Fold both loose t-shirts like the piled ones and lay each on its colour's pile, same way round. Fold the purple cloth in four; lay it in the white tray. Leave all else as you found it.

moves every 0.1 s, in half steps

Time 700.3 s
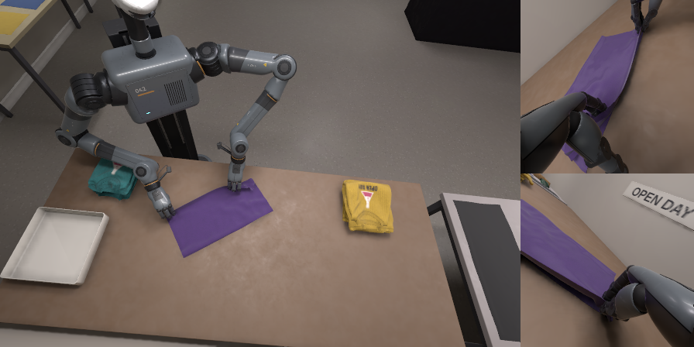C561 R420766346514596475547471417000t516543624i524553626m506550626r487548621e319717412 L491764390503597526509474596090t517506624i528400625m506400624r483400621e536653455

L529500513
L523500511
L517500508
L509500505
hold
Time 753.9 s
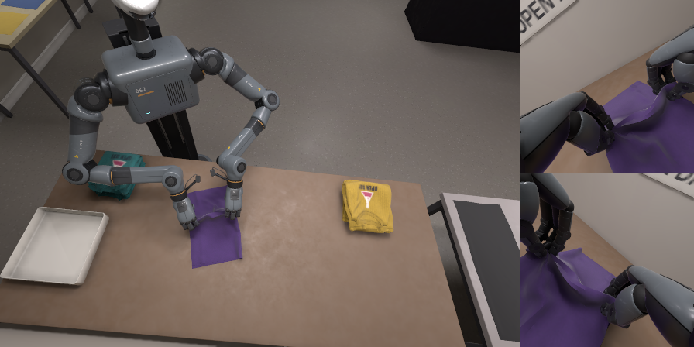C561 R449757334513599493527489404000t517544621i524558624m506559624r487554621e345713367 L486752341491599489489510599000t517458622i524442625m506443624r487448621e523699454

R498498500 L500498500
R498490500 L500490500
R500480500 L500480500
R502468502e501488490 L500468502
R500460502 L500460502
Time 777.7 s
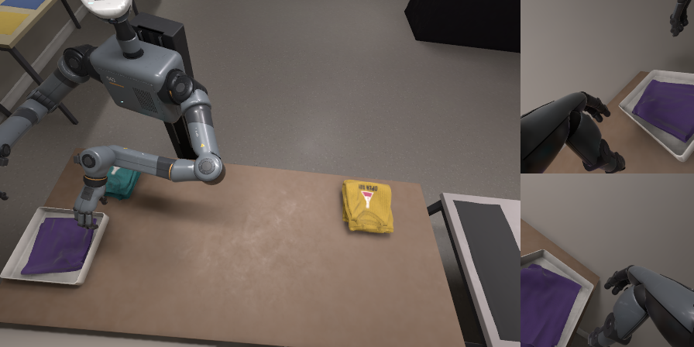C561 R285716328498599487488487402077t517500624i528593625m506594625r483594621e288701443 L370716324496599490531511594071t517497624i528410625m506409624r483409621e472676351

R496492534506502499500 L509494511
R498496516
hold
R500502500
L500498500
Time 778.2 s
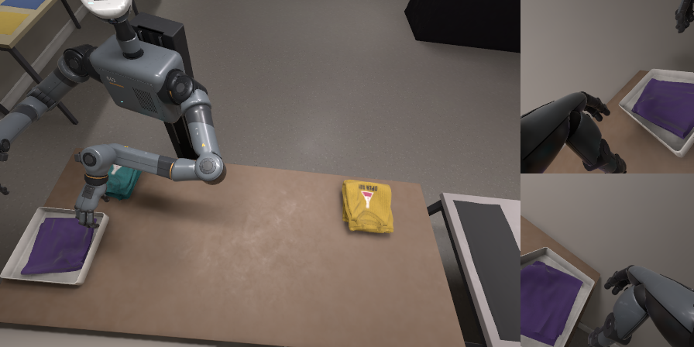C561 R284715333498599489487489401077t517500624i528593625m506594625r483594621e287701446 L372716326497599490531510594078t516501624i528407625m506406624r483406621e472676351

hold
hold
L500500500
hold
hold
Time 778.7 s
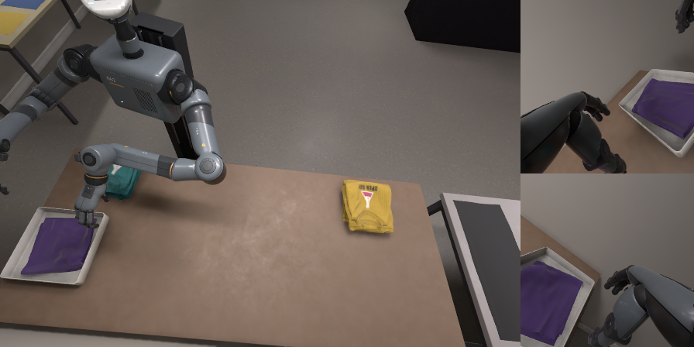C561 R284715333498599489487489401077t517500624i528593625m506594625r483594621e287701446 L372715326497599490531510594078t516501624i528407625m506406624r483406621e472676351

hold
hold
hold
hold
hold
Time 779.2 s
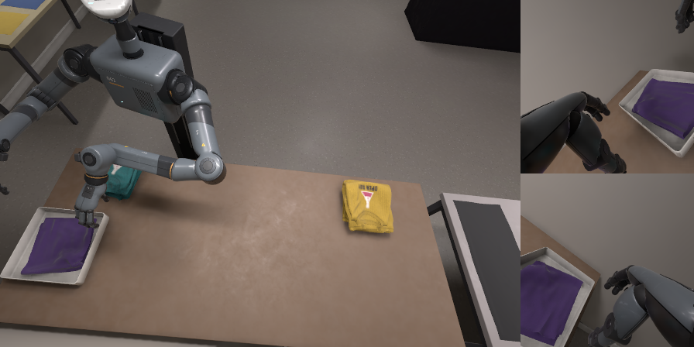C561 R284715333498599489487489401077t517500624i528593625m506594625r483594621e287701446 L372715326497599490531510594078t516501624i528407625m506406624r483406621e472676351

done
